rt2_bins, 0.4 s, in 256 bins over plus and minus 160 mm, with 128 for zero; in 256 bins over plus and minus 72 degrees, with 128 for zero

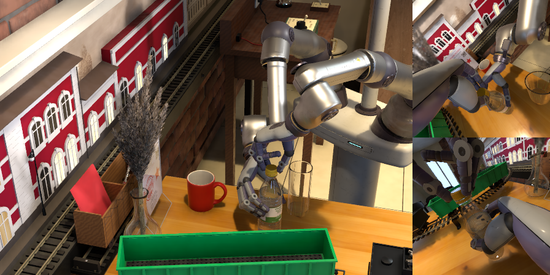R 653 195 854, 2 84 -54, 100 -2 1, 48, tips 17 18 137, 25 81 138, 6 84 138, -15 84 133. L 647 188 968, 1 -1 -100, -30 95 -1, 21, tips 18 -33 136, 24 -69 137, 5 -72 137, -11 -28 72. Camera 1638 1093 1834, -56 -66 -51, -76 65 -1

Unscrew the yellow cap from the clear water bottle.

0 128 128 128 128 128 128 175 127 128 127 128 128 128 128 128 128 128 128 128 128 129 129 128 128 128 240 128 128 128 128 128 128 128 128 128 128 128 128
